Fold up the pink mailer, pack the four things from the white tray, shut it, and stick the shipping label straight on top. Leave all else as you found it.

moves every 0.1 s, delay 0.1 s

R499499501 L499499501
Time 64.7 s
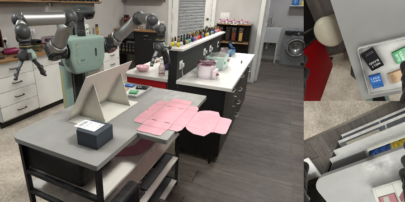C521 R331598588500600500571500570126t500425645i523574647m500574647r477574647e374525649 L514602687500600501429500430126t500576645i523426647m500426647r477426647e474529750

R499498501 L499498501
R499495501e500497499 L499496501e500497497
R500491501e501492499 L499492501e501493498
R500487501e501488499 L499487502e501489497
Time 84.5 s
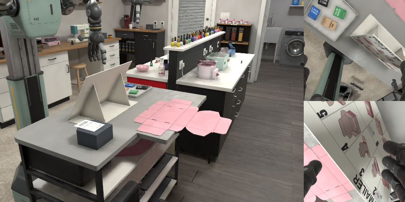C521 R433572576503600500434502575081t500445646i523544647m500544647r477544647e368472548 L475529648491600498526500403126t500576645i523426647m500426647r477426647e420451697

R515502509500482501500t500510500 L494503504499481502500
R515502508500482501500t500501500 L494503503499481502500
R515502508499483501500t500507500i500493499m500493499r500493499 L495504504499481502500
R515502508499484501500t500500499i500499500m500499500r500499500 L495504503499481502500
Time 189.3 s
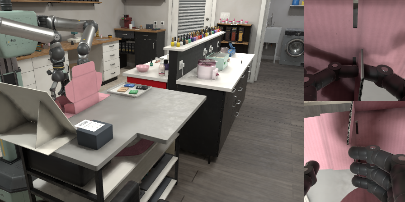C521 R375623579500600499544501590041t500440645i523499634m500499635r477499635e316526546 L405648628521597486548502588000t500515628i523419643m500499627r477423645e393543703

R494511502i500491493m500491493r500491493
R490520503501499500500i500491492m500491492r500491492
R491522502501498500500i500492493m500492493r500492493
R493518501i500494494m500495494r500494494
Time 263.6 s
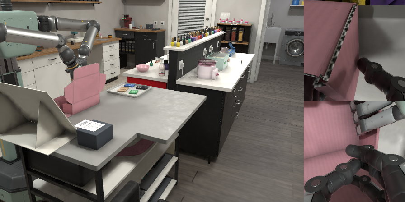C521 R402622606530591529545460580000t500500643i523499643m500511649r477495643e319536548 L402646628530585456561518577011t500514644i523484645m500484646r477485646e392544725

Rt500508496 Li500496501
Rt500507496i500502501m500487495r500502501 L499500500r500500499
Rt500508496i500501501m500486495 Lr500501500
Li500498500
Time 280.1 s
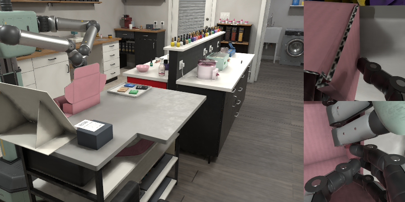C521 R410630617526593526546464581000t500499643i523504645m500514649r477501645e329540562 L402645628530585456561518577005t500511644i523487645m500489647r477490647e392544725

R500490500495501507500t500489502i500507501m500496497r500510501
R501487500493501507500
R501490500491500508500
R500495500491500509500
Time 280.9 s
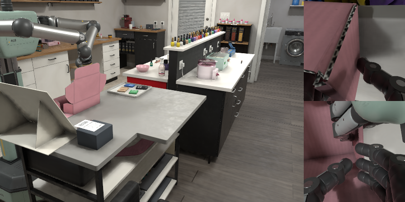C521 R410626617512599513551483584004t500488645i523510646m500510646r477510646e337534578 L402645629530585456561518577005t500511644i523487645m500489647r477490647e392544725

hold
hold
R499504500
R499509500
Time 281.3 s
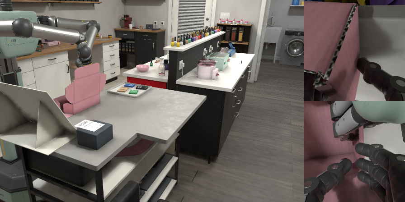C521 R410627617512599513551483584004t500488645i523510646m500510646r477510646e337535579 L402645629530585456561518577005t500511644i523487645m500489647r477490647e392544725

R498510499
R498507499
R498506499
R498507499
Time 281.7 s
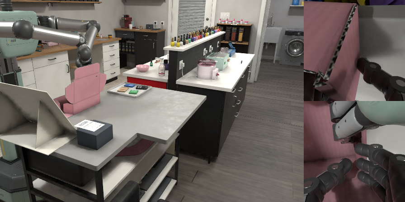C521 R410630617512598513551483584004t500488645i523509645m500509646r477510646e337537579 L402645629530585456561518577005t500511644i523487645m500489647r477490647e392544725

R498508500m500501501
R498508500i500503502m500502501r500501501
Ri500504502r500502501
Ri500505503m500504502
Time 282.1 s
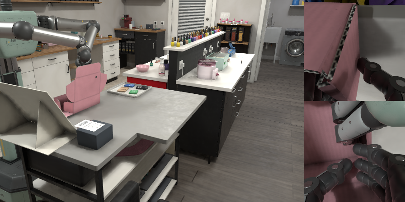C521 R410631616512598513551483584002t500488645i523507645m500508646r477509646e337538578 L402645629530585456561518577005t500511644i523487645m500489647r477491646e392544725

Ri500506503
Rm500505502r500503501
R499502501500500499500i500507503r500503501 Lt500483491i500503500m500509496r500511495
R498496500500500497500m500505502 L498503499t500480489i500505500m500511496r500513494
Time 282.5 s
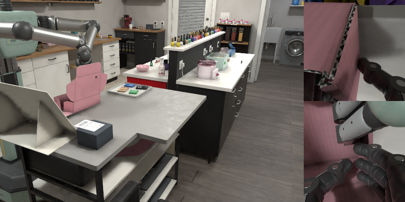C521 R410631616512598513551482584004t500488645i523508646m500509646r477510646e336538578 L402645629530585456561518577004t500511644i523486645m500489647r477491646e392544725

R497489499501500495500r500502501 L498504498t500479489
R495485497503499491500i500507502r500500501 L498504499i500506500
R493487494504499488500i500504501m500501500r500499500
R495491495i500498499m500498499
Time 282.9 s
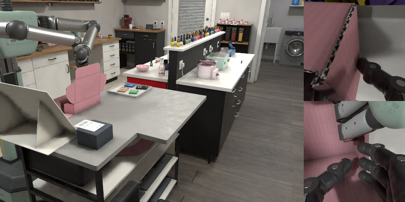C521 R409627615524596516547474584008t500488645i523515648m500513648r477512647e331536565 L402645629530585456561519577004t500511644i523487645m500489647r477491646e392544725

R497496498502500497500i500496498
Rm500498499
hold
R499500501
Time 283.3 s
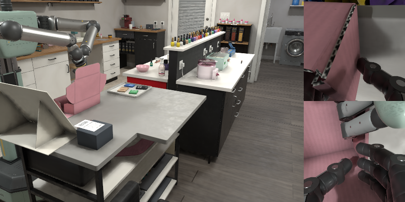C521 R408626615527595518547471584006t500488645i523511647m500511647r477511647e330536563 L402645629530585456561519577004t500511644i523487645m500489647r477491646e392544725

R502503504m500499500e504499507
R504505508
R503506507
R501508503
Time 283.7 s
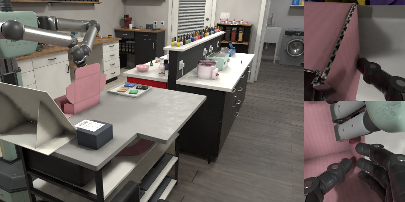C521 R410628617527595518547471584005t500488645i523511647m500510647r477511647e331537566 L402645629530585456561519577004t500511644i523487645m500489647r477491646e392545725

R499508499
R498508497
R497510497i500499501
R497512497i500498501
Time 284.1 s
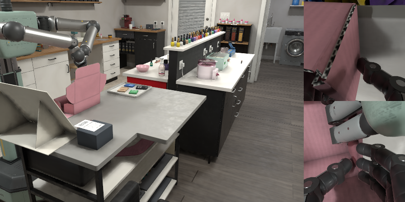C521 R410629618527594519547470583005t500488645i523512646m500510647r477511647e331538566 L402645629530585456561518577004t500511644i523487645m500489647r477491646e392545725

R497513496
R497515496i500497502
R497515496
hold
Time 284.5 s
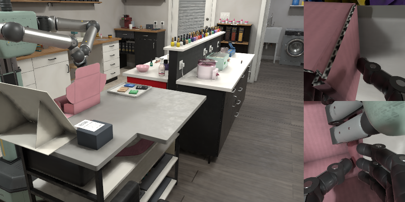C521 R410629617527594520547469583005t500488645i523512646m500510647r477511647e331538565 L402645629530585456561518577004t500511644i523487645m500489647r477491646e392545725

Ri500496502
hold
R496515496i500495502
R496517496
R496519495
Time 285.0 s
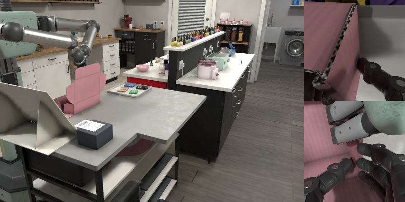C521 R410629617527594521547468583005t500488645i523512646m500510647r477511647e331538565 L402645629530585456561519577004t500511644i523487645m500489647r477490647e392545725

R496521495i500494502
R495522495
R495522495i500493502 Lt500480489i500505499m500512494
hold
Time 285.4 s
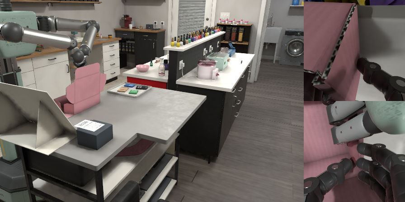C521 R410629617527594522547467582005t500488645i523513646m500510647r477511647e331539564 L402645629530585456561518577004t500511644i523487645m500490647r477490647e392545725

Ri500492502
Ri500491502
Lt500482491i500504500m500511496r500513494
Ri500491501 L499505499t500484492i500503500m500509496r500512494
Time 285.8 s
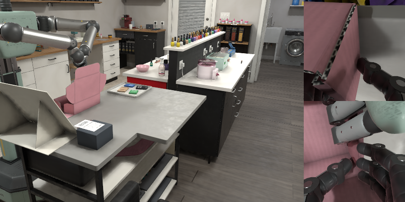C521 R410629617527594522547467582005t500488645i523512647m500510647r477511647e331539564 L402645629530585456561518577004t500511644i523487645m500489647r477490647e392545725

R496523495 L499506499t500486493i500502500m500508496r500511495
Ri500491500 L499507499t500487494i500501501m500508497r500510496
L499508499t500488495m500507497
Ri500490500 L499509499t500489495i500500502r500509496
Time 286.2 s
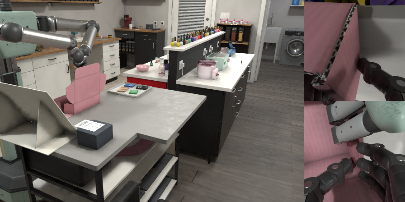C521 R410629617527594522546467582005t500488645i523512648m500510647r477511647e331539564 L402646629530585456561519577004t500511644i523487644m500489647r477490647e392545725

Ri500490499 L499510499
Lt500490496i500503500m500506497r500506497
hold
Ri500489499 Li500502500
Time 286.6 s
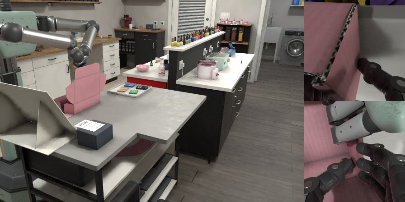C521 R410629617527594522547467582005t500488645i523512647m500510647r477511647e331539564 L402646629530584456561519577005t500511644i523487644m500489647r477490647e392545725

Lm500506498
L498510499t500488495i500504500m500507497r500508497
Ri500489499 L498511499503499499500t500482491i500507499m500511495r500511495
L498513498504497498500t500481490i500508499m500512495r500512495
